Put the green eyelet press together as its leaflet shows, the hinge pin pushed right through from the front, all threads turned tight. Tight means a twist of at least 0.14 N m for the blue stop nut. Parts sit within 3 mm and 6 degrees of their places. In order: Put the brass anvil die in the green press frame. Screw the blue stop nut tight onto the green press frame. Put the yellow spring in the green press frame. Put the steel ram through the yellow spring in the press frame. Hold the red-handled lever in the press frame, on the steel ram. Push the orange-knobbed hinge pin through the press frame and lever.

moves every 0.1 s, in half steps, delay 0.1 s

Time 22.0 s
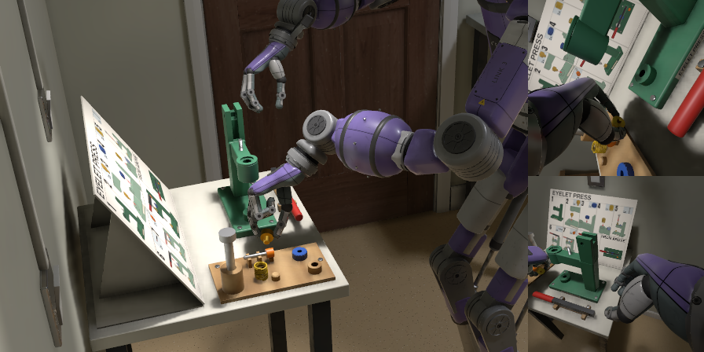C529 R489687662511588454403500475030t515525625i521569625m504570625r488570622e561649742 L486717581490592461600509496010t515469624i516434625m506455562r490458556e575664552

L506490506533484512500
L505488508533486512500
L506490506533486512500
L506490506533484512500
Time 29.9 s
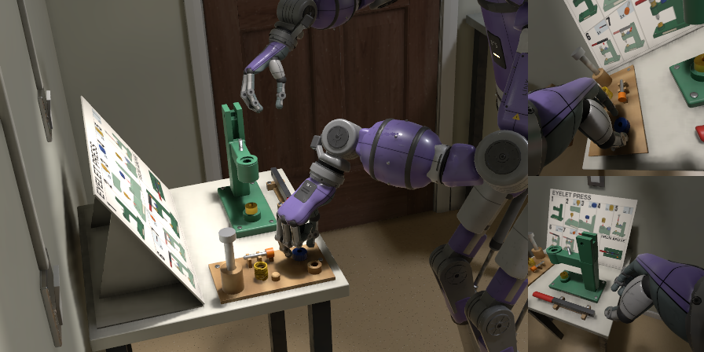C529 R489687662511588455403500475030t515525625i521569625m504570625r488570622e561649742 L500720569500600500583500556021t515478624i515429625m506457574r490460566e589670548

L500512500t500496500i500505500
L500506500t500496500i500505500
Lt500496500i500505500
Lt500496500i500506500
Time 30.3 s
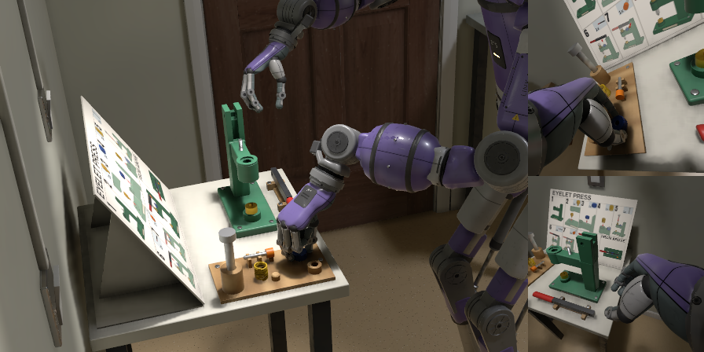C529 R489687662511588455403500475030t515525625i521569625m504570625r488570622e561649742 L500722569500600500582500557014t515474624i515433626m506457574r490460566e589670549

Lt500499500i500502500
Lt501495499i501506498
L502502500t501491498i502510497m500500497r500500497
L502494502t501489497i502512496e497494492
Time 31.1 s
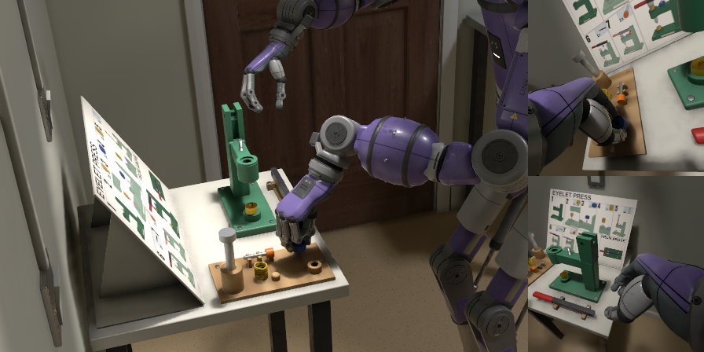C529 R489687662511588455403500475030t515525625i521569625m504570625r488570622e561649742 L499716571500600500583500555011t515472624i515436625m506456570r490459561e588669548

L473418548500510500500
L470418554500512500500m500500497r500499497
L468418556500512500500e442476522
L468418558500512500500e438472524
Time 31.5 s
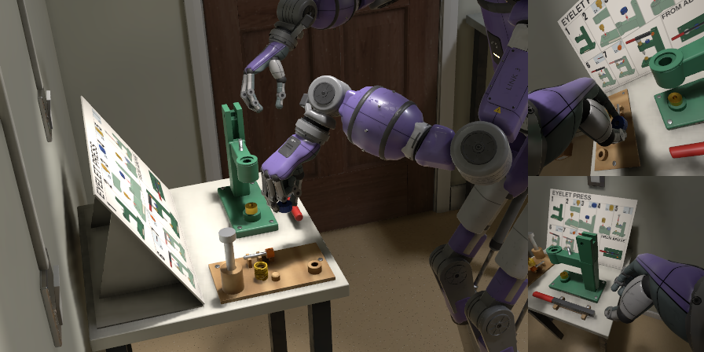C529 R489687662511588455403500475030t515525625i521569625m504570625r488570622e561649742 L494699581500600500587501549011t515473624i515436625m507456567r490459558e579666551

L468420558500514498500m500500497r500499498
L466430560500514498500
L462440564500514500500
L461460569500516500500m500499499r500499499
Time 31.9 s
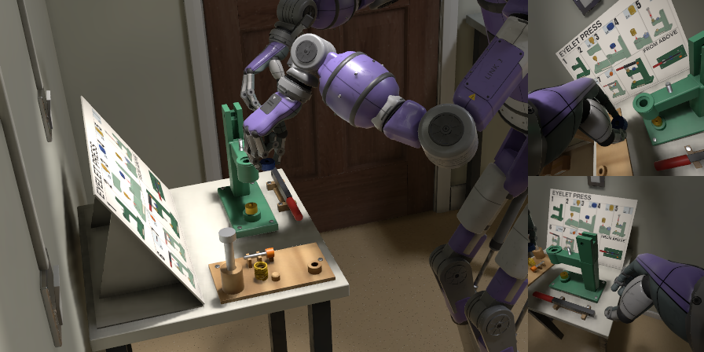C529 R489687662511588455403500475030t515525625i521569625m504570625r488570622e561649742 L487685592500600500591500541011t515473624i515436625m507456564r490458556e566660557

L461476571500518500500
L461486569502516500500
L466494562502514502500
L470500550500510502500
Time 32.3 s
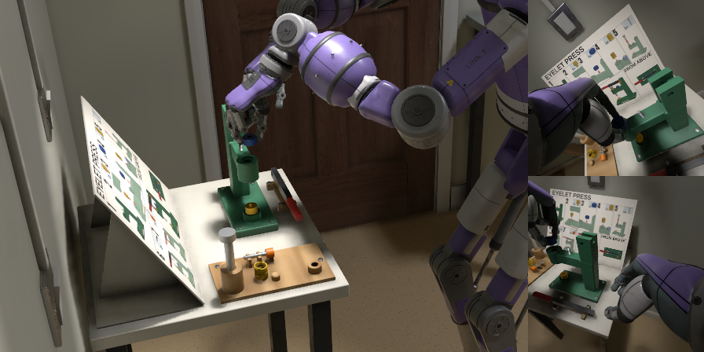C529 R489687662511588455403500475030t515525625i521569625m504570625r488570622e561649742 L478678608501600500596499529012t515473624i515436625m507455563r490457555e557656568

L480504535500506502500
L489506521
L493506512500502500500e496494504
L498504504
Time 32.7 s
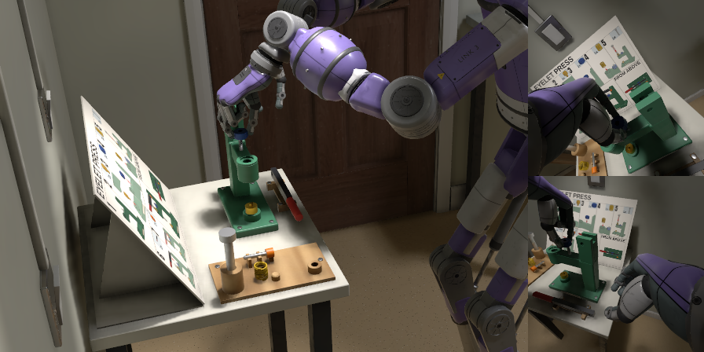C529 R489687662511588455403500475030t515525625i521569625m504570625r488570622e561649742 L474679615500600500597500525012t515473624i515436625m507455563r490457555e553654574

hold
hold
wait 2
L498502500502500500500
L498506500504500500500
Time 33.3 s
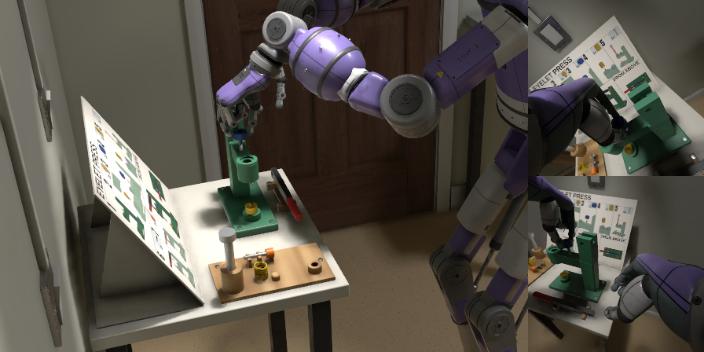C529 R489687662511588455403500475030t515525625i521569625m504570625r488570622e561649742 L474680616500600500597500525012t515473624i515436625m507455563r490457555e553653574

L498508498
L500510498502500500500
L500510500
L500512500
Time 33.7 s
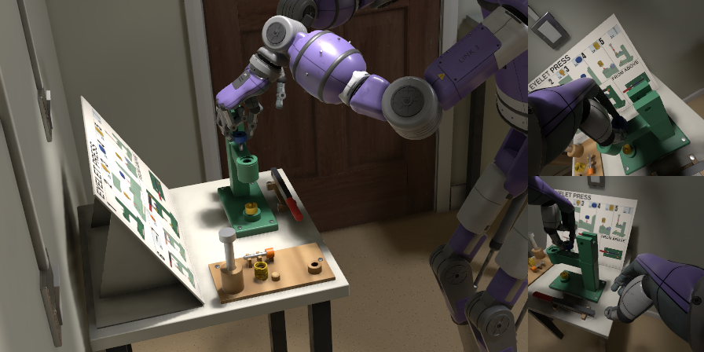C529 R489687662511588455403500475030t515525625i521569625m504570625r488570622e561649742 L474681615500600502597500525012t515473624i515436625m507455563r490457555e554654574

L500512500
L500512500
L500510500
L500510500
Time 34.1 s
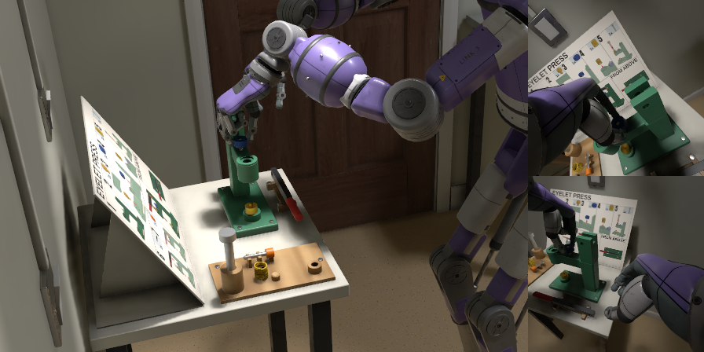C529 R489687662511588455403500475030t515525625i521569625m504570625r488570622e561649742 L474684615500600502597500525012t515473624i515436625m507455563r490457555e554655574

L500508500
L500506500
L500504500
hold
hold
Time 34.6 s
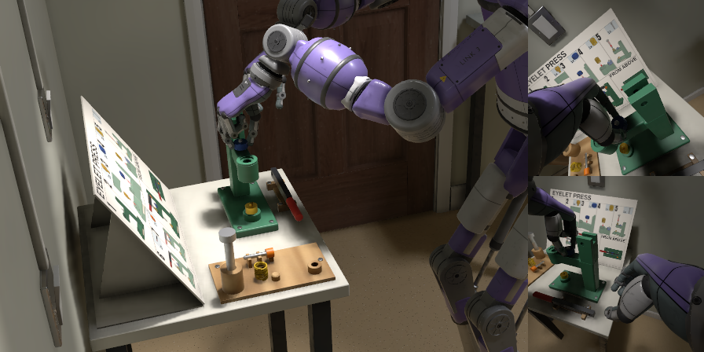C529 R489687662511588455403500475030t515525625i521569625m504570625r488570622e561649742 L474685616500600502597500525012t515473624i515436625m507455563r490457555e555656574

Lt501494499i501505499
Lt501500500i500500501
Lt500501500i500499500
Lt500502500i500499500
Lt500502500i500498499
Lt500503500i500497500
Lt500507500i500492500m500501504r500502504
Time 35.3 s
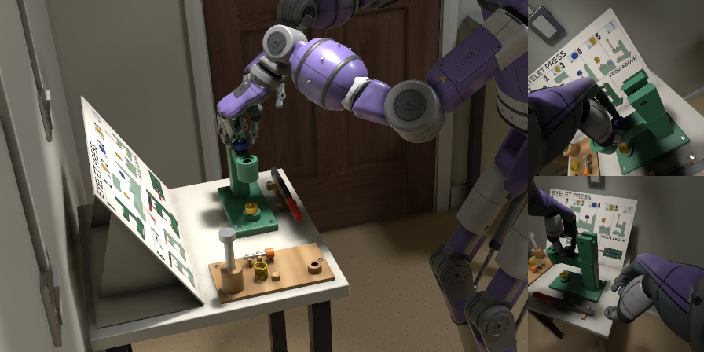C529 R489687662512588455403500475030t515525625i521569625m504570625r488570622e561649742 L474686616500600502597500525015t515475625i515434626m507455563r490457555e555656574

Lt500505500m500502507r500503506
Lm500502508r500503507
Li500498500m500500506r500501506
Lm500499505r500500505
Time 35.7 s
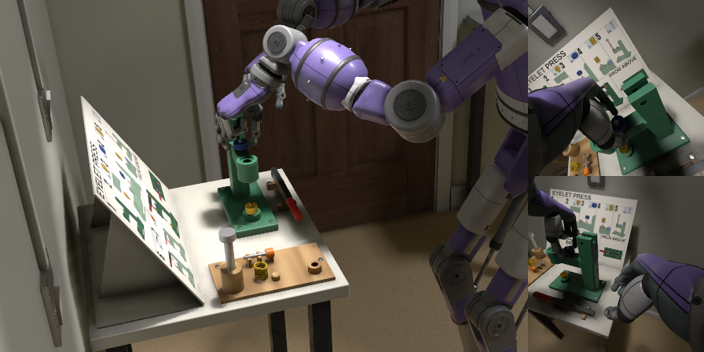C529 R489687662511588455403500475030t515525625i521569625m504570625r488570622e561649742 L474686615500600502597500525023t515480624i515427626m507457569r490460561e555656574

hold
L505498508
L519498521498500500500
L526498528496500500500
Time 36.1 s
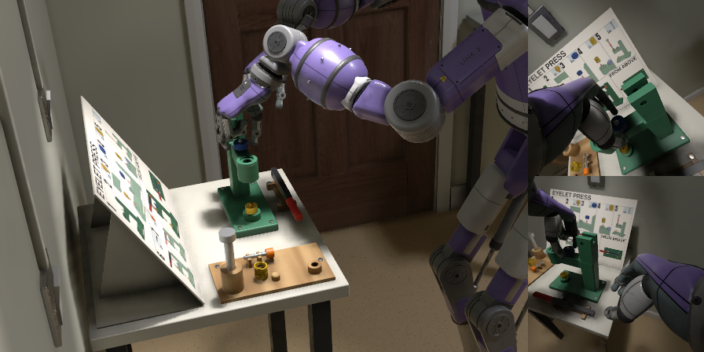C529 R489687662511588455403500475030t515525625i521569625m504570625r488570622e561649742 L474685616500600502597500525024t515481624i515426626m507456574r490460566e555656574

L526500524
L525500516
L521500509i500505499
L518502503i500508499
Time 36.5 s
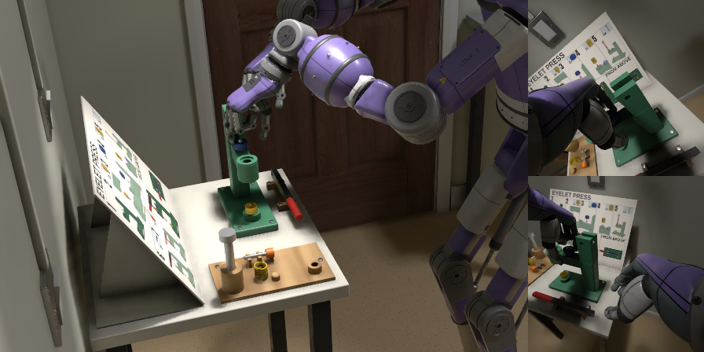C529 R489687662512588455403500475030t515525625i521569625m504570625r488570622e561649742 L479685621500600500597500524028t515481624i515420626m507456574r490460566e556658576

L516502497i499508499
L513502491i499507499
L511502485i499505499
L507502478
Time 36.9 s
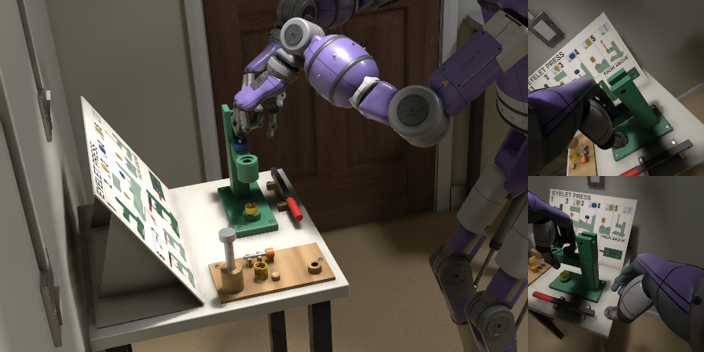C529 R489687662511588454403500475030t515525625i521569625m504570625r488570622e561649742 L482685622500600500597500524024t515481624i516427625m507456574r490460566e557659575

L506502476
L500502474i498496501
L496502472i498494501
L492504473i497490502
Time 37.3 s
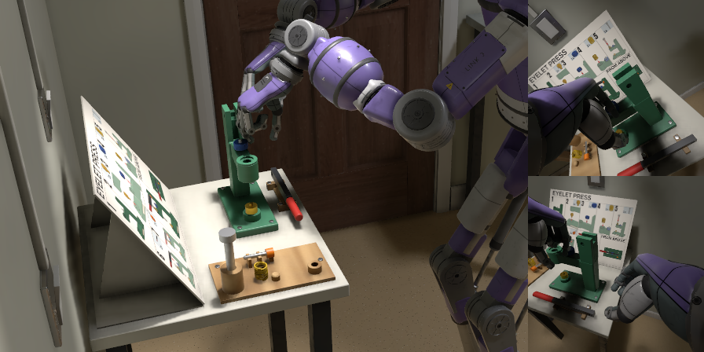C529 R489687662511588454403500475030t515525625i521569625m504570625r488570622e561649742 L484685619500600500597500524021t515481624i516434624m507456574r490460566e559660572

L488504477i497487502
L483504481i497484502
L481504485i498482502e492488493
L478504494i498480502
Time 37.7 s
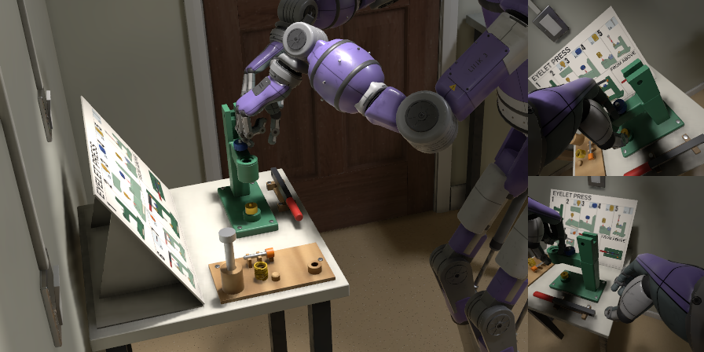C529 R489687662511588455403500475030t515525625i521569625m504570625r488570622e561649742 L483685614500600500597500525019t515480625i515436624m507456574r490460566e559660570

L480502501i499485501
L487500507
L491498509i501505500
L491500513i502509500
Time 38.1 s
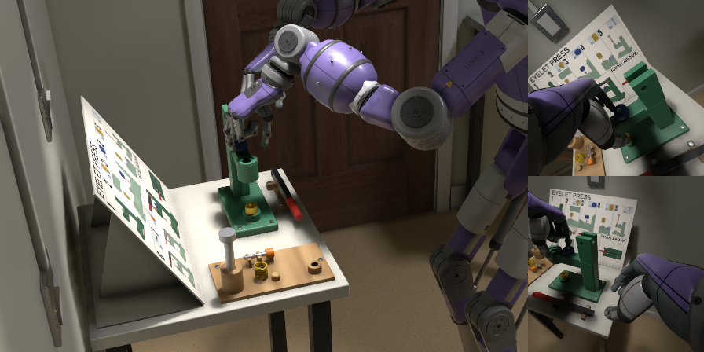C529 R489687662512588455403500475030t515525625i521569625m504570625r488570622e561649742 L479686614500600500597500525029t515480624i513416626m507456574r490460566e557658571

L493500518i501509500
L498500522i501507500
L504500524500500500500i501507499
L508500523i502509499
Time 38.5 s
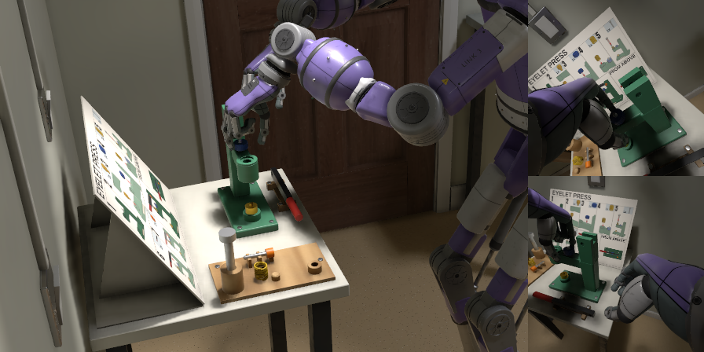C529 R489687661512588455403500475030t515525625i521569625m504570625r488570622e561649742 L478685617500600500597500525028t515481624i514420626m507456574r490460566e556657574

L511500519i502511499
L515500517i502513499
L517500511i501514498
L518502503i501513498
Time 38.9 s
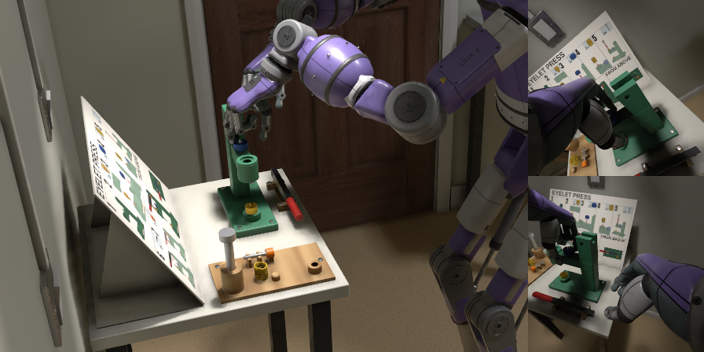C529 R489687662512588455403500475030t515525625i521569625m504570625r488570622e561649742 L479685620500600500597500525028t515481624i515420626m507456574r490460566e556657576

L516502497
L515502491
L511500489i499496501
L507500486i498493501
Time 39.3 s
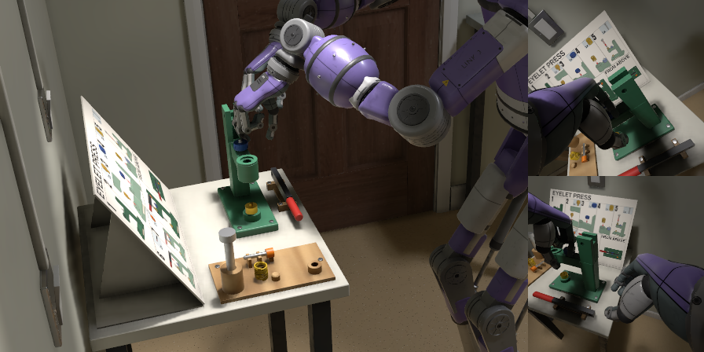C529 R489687662511588455403500475030t515525625i521569625m504570625r488570622e561649742 L483686621500600500597500525021t515481624i517434624m507456574r490460566e557659575

L505502480i498491502
L500502474i498490501
L496502472i497489502
L490502473i497486501
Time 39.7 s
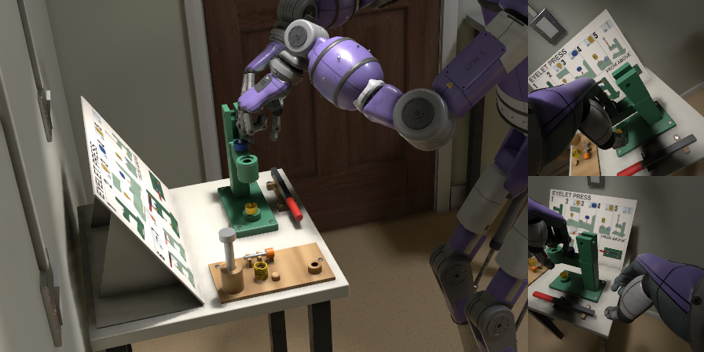C529 R489687662511588454403500475030t515525625i521569625m504570625r488570622e561649742 L484685619500600500597500524020t515480625i517434624m507456574r490460566e559660572

L486504475i497483502
L481504481i497481502
L481504489i497478502
L480502497i499482500
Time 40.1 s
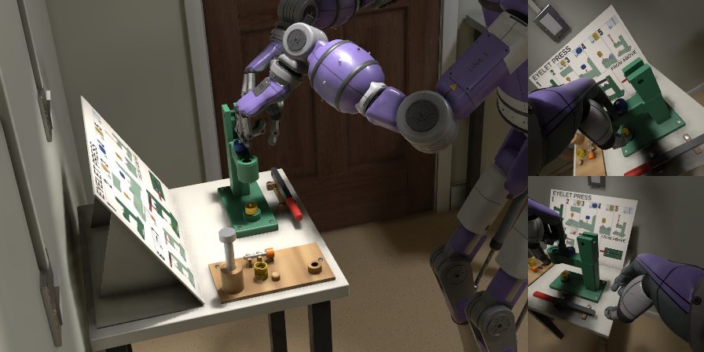C529 R489687661511588455403500475030t515525625i521569625m504570625r488570622e561649742 L483685613500600500597500525022t515480625i514430625m507456574r490460566e559659570

L484500503
L488500505i502507500
L491500511i502511500
L493500510i501511500
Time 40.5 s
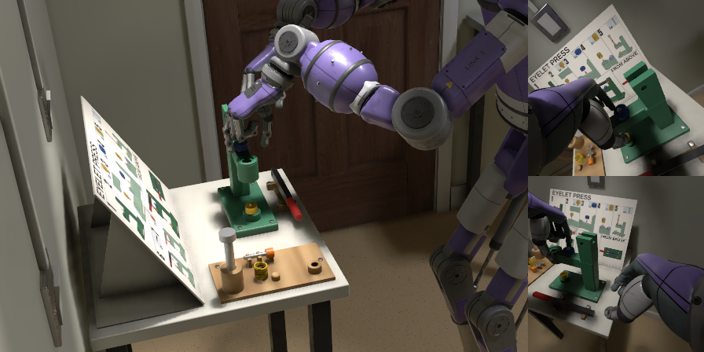C529 R489687662511588455403500475030t515525625i521569625m504570625r488570622e561649742 L479686614500600500597500525030t515480624i514414625m507456574r490460566e558658571

hold
L500500504i501505500
Li501506500
hold
L501500508i502507499
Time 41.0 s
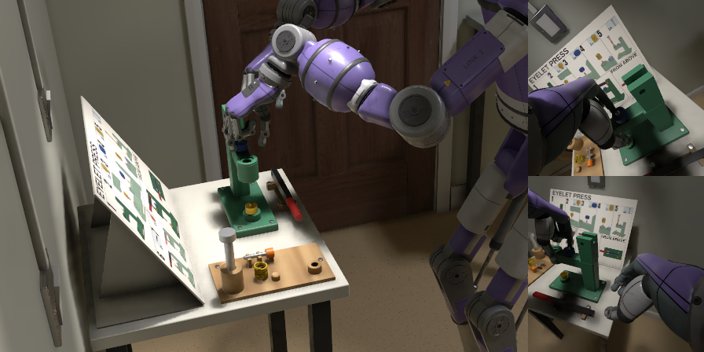C529 R489687662511588455403500475030t515525625i521569625m504570625r488570622e561649742 L478686615500600500597500525026t515481624i514423626m507456574r490460566e557658573

L501500516
L500500522i502508499
L504500526
L508500525i502511499
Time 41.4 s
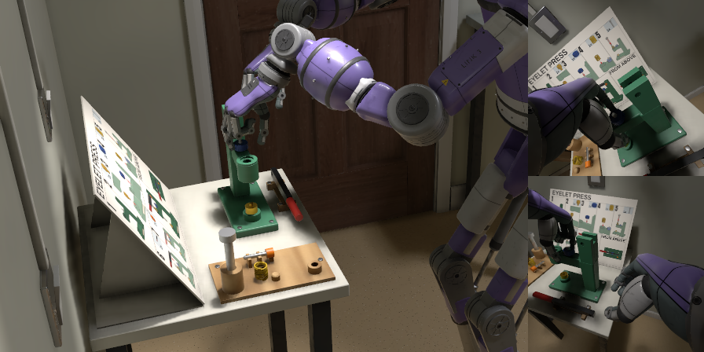C529 R489687661512588455403500475030t515525625i521569625m504570625r488570622e561649742 L478686616500600500597500526027t515480624i514421626m507456574r490460566e556658574

L512500523i502513499e498500504
L517500517i502514498
L517500509i501514498
L516500501
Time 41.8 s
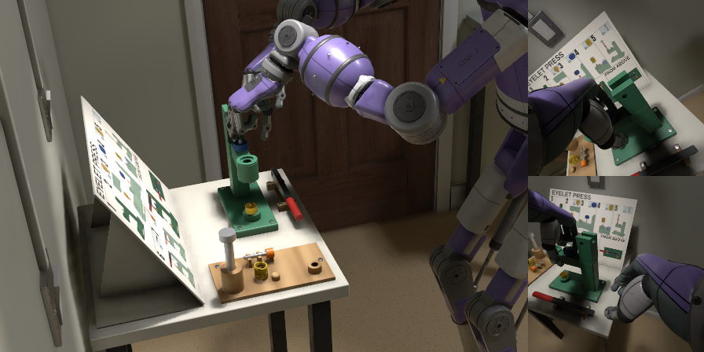C529 R489687662512588454403500476030t515525625i521569625m504570625r488570622e561650742 L480686621500600500597500525023t515480624i517429625m507456574r490460566e556658576

L514500497
L512500495i499497501
L511502491i498492501
L509500487i498492501
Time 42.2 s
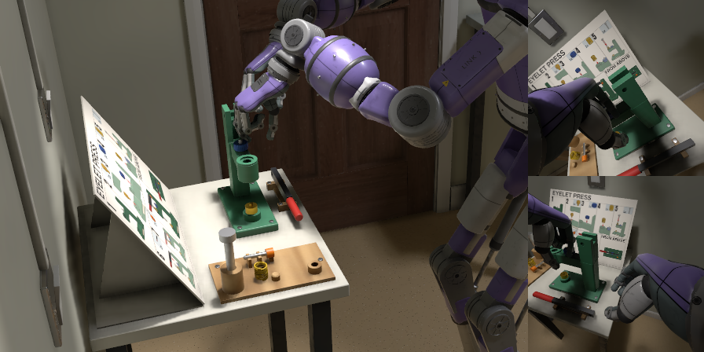C529 R489687662511588455403500475030t515525625i521569625m504570625r488570622e561649742 L482686621500600500597500525020t515480624i517434624m507456574r490460566e557659575

L506502478i498492501
L500502474i498491501
L494502472i498490501
L490502471i497486501
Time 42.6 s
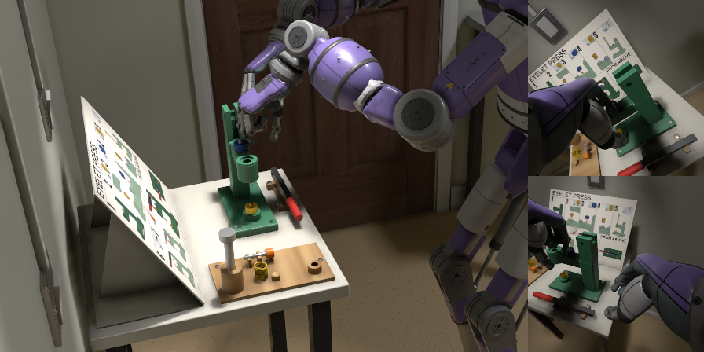C529 R489687662511588454403500475030t515525625i521569625m504570625r488570622e561649742 L484686619500600500597500524020t515480624i517434624m507456574r490460566e559660572

L486504475i497483502
L481504481i497480502
L479504487i497478502
L480504497i498481501
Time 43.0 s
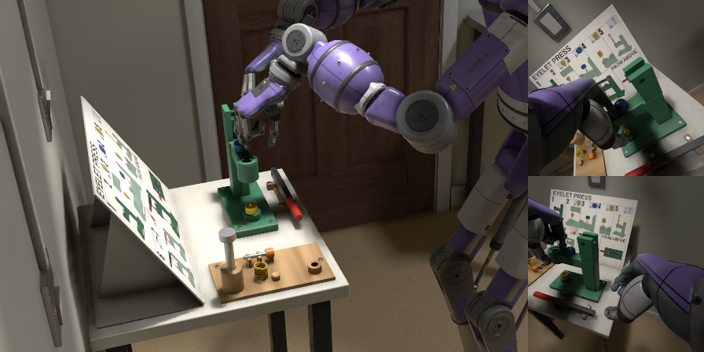C529 R489687661511588455403500475030t515525625i521569625m504570625r488570622e561649742 L482686613500600500597500525024t515480625i514427625m507456574r490460566e559659570

L484500503i500491500
L490498505i502506500
L491500509i502511500
L491502515i502511500
